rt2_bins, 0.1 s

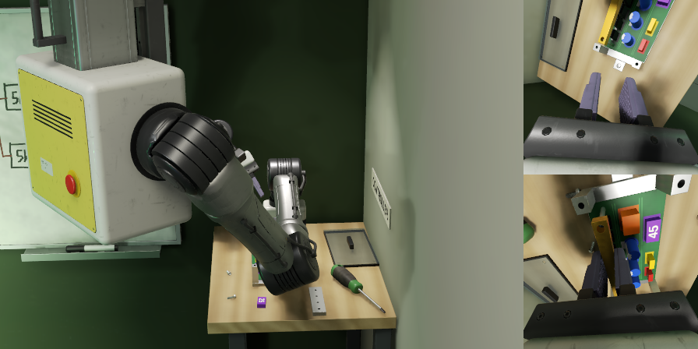R 470 79 68, -1 0 -100, -81 59 1, 13. L 506 245 128, 18 -59 -79, -82 35 -45, 27. Base. Camera -624 -1296 884, 56 75 -34, 80 -61 -2

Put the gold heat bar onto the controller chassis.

0 128 128 127 128 127 128 255 128 128 128 128 128 128 181 128 128 128
